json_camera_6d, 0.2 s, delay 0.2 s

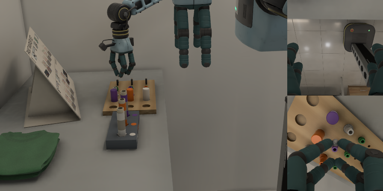R -77 -88 1439, 4 93 37, -62 -27 74, 8, tips 19 -11 131, 19 12 131, -19 6 130, -19 -7 131. L 87 -84 704, 4 93 36, 2 -37 93, 112, tips 19 66 131, 19 -66 131, -19 -66 131, -19 66 131. Base. Camera 560, -4 -93 -37
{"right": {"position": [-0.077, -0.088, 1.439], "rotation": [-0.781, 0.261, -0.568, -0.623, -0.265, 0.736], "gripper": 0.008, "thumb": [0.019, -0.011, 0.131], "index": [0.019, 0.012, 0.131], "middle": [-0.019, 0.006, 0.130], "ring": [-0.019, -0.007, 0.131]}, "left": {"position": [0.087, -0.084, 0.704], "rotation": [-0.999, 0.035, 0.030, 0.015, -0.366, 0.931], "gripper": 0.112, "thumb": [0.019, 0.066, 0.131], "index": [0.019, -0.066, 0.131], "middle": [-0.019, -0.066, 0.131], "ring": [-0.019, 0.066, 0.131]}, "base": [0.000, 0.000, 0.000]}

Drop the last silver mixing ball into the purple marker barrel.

{"right": {"position": [-0.064, -0.080, 1.331], "rotation": [-0.781, 0.262, -0.567, -0.623, -0.258, 0.738], "gripper": 0.000, "thumb": [0.019, -0.009, 0.130], "index": [0.019, 0.009, 0.130], "middle": [-0.019, 0.003, 0.129], "ring": [-0.019, -0.005, 0.129]}, "left": {"position": [0.087, -0.084, 0.704], "rotation": [-0.999, 0.035, 0.030, 0.015, -0.366, 0.930], "gripper": 0.112, "thumb": [0.019, 0.066, 0.131], "index": [0.019, -0.066, 0.131], "middle": [-0.019, -0.066, 0.131], "ring": [-0.019, 0.066, 0.131]}, "base": [0.000, 0.000, 0.000]}
